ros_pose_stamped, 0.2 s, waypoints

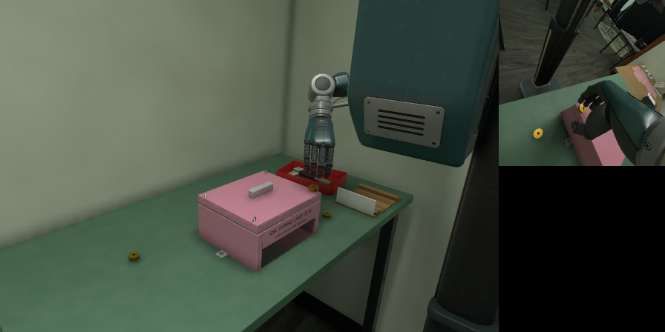R 304 -214 974, 0 -1 -100, -56 83 -1, 40, tips 15 19 124, 22 74 125, 4 75 126, -12 75 121, -28 77 110. Camera -114 592 1322, 60 -71 -36, -76 -65 3
pose: {position: {x: 0.3037, y: -0.2136, z: 0.9741}, orientation: {x: 0.295, y: -0.955, z: 0.005, w: 0.003}}
gripper: {position: 0.0403}
thumb: {thumb_x: 0.0149, thumb_y: 0.0194, thumb_z: 0.1237}
index: {index_x: 0.0215, index_y: 0.0744, index_z: 0.1251}
middle: {middle_x: 0.0041, middle_y: 0.0749, middle_z: 0.1256}
ring: {ring_x: -0.0124, ring_y: 0.0748, ring_z: 0.1214}
little: {little_x: -0.0277, little_y: 0.0768, little_z: 0.1095}

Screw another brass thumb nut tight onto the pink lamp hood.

pose: {position: {x: 0.3037, y: -0.2420, z: 0.9597}, orientation: {x: 0.215, y: -0.977, z: 0.000, w: -0.002}}
gripper: {position: 0.0401}
thumb: {thumb_x: 0.0149, thumb_y: 0.0194, thumb_z: 0.1247}
index: {index_x: 0.0215, index_y: 0.0742, index_z: 0.1251}
middle: {middle_x: 0.0039, middle_y: 0.0743, middle_z: 0.1248}
ring: {ring_x: -0.0124, ring_y: 0.0748, ring_z: 0.1213}
little: {little_x: -0.0277, little_y: 0.0770, little_z: 0.1095}
